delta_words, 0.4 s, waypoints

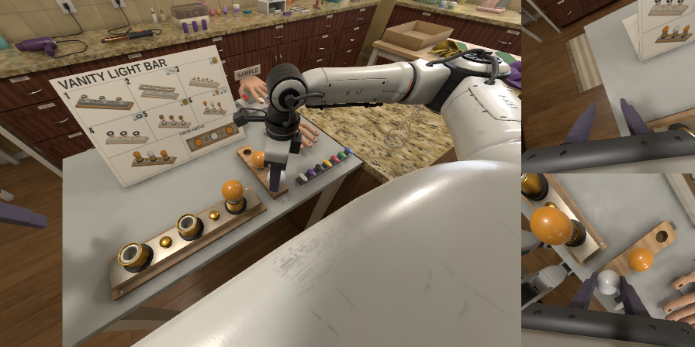R 43 417 311, 0 100 0, 22 0 98, 50. L -464 339 140, -24 94 24, 92 14 37, 57. Base. Head -32 52. Camera 1329, 0 78 62, 100 0 0

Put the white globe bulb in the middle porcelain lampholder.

R left 12 up 62 away 2 ccw 4 close 5 B500500500
